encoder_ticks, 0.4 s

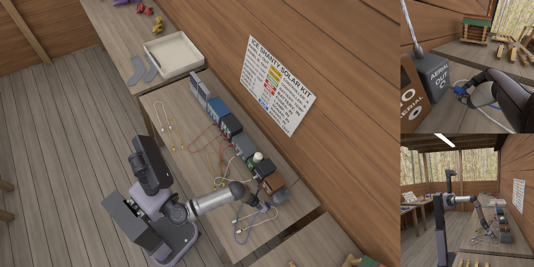R joints 105 24 -3 87 52 43 37, 528 -434 849, 64 -17 -75, -26 -97 0, 3, tips 15 28 104, 14 49 105, 6 38 53, -8 36 47. Torso joints 834. Base. Camera -48 -391 2340, 37 35 -86, 70 -71 1
3243,2319,2009,3039,2636,2540,2474,3,15,28,104,14,49,105,6,38,53,-8,36,47,834,0,0,2048

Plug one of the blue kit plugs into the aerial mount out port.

3235,2316,2012,3011,2656,2528,2451,0,16,38,100,15,38,101,6,38,53,-8,35,48,834,0,0,2048
